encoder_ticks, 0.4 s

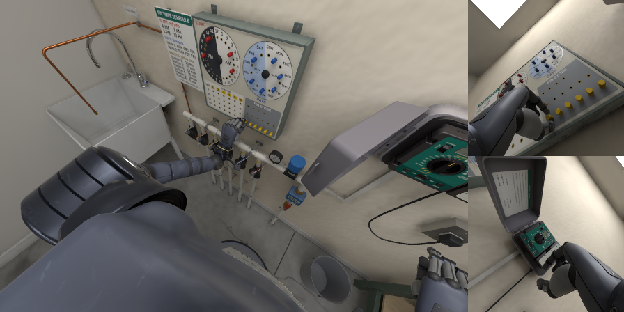R joints -49 29 11 133 43 23 -37, 385 -310 1084, 94 -13 -32, 35 31 88, 11, tips 15 28 125, 16 64 125, 6 44 75, -10 40 66, -21 39 60. L joints 7 40 -38 79 59 66 -20, 570 320 1014, 100 -2 0, 0 0 -100, 6, tips 15 -31 125, 15 -61 126, 6 -43 74, -10 -40 66, -22 -39 59. Torso joints 816. Base. Head 36 55. Camera 109 42 1516, 46 34 -82, 59 -81 0
1486,2373,2173,3559,2534,2314,1627,11,15,28,125,16,64,125,6,44,75,-10,40,66,-21,39,60,2131,2503,1615,2943,2714,2799,1815,6,15,-31,125,15,-61,126,6,-43,74,-10,-40,66,-22,-39,59,816,0,0,2048,2457,2674

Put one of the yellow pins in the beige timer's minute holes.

1487,2373,2172,3559,2534,2314,1627,11,16,29,124,15,65,125,6,44,75,-10,40,67,-21,40,59,2132,2502,1615,2941,2713,2798,1816,0,15,-36,124,16,-54,125,7,-43,74,-10,-40,65,-21,-39,59,816,0,0,2048,2457,2674
